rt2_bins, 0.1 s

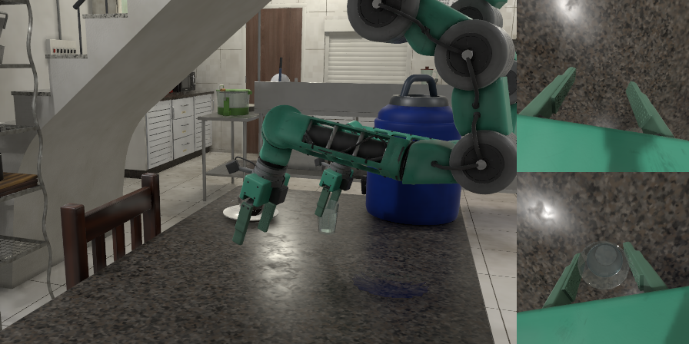R 376 -212 846, 31 2 -95, 6 -100 -1, 67. L 277 264 925, 31 3 -95, 10 -100 0, 88. Base. Camera -381 1086 1283, 60 -77 -21, -79 -62 1

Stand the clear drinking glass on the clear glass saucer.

0 126 130 137 128 128 128 114 128 128 128 128 128 128 39 128 128 128
